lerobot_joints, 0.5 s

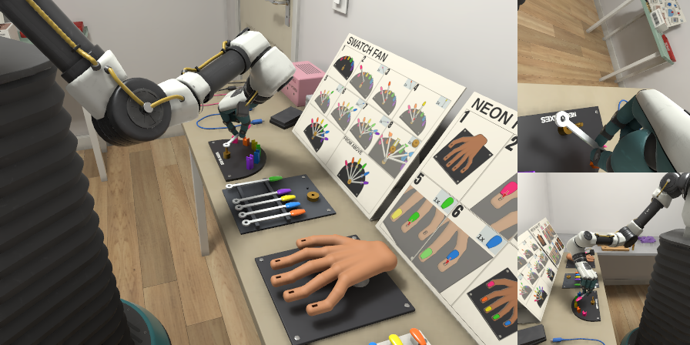R joints 15 27 87 69 -89 -98, 456 -283 854, 29 9 -95, -8 99 7, 0, tips 15 38 125, 16 55 125, 7 45 65, -10 42 58, -22 41 52. Torso joints 430. Base. Camera -253 -819 1299, 70 47 -54, 56 -83 0
{"j1.pos": 14.7, "j2.pos": 27.1, "j3.pos": 86.6, "j4.pos": 68.8, "j5.pos": -89.1, "j6.pos": -97.6, "grip.pos": 0, "thumb_x.pos": 14.7, "thumb_y.pos": 38.0, "thumb_z.pos": 124.6, "index_x.pos": 16.1, "index_y.pos": 55.4, "index_z.pos": 125.3, "middle_x.pos": 6.5, "middle_y.pos": 45.0, "middle_z.pos": 64.9, "ring_x.pos": -10.4, "ring_y.pos": 41.8, "ring_z.pos": 57.7, "little_x.pos": -21.6, "little_y.pos": 41.2, "little_z.pos": 52.1, "t1.pos": 430.3, "forward.pos": 0.0, "left.pos": 0.0, "turn_left.pos": 0.0}

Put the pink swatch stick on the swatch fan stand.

{"j1.pos": 27.7, "j2.pos": 17.3, "j3.pos": 69.5, "j4.pos": 59.7, "j5.pos": -99.0, "j6.pos": -113.5, "grip.pos": 0, "thumb_x.pos": 15.6, "thumb_y.pos": 45.5, "thumb_z.pos": 122.4, "index_x.pos": 17.0, "index_y.pos": 48.0, "index_z.pos": 122.7, "middle_x.pos": 6.5, "middle_y.pos": 45.0, "middle_z.pos": 64.8, "ring_x.pos": -10.5, "ring_y.pos": 42.0, "ring_z.pos": 57.6, "little_x.pos": -21.2, "little_y.pos": 41.2, "little_z.pos": 52.0, "t1.pos": 430.3, "forward.pos": 0.0, "left.pos": 0.1, "turn_left.pos": 0.0}
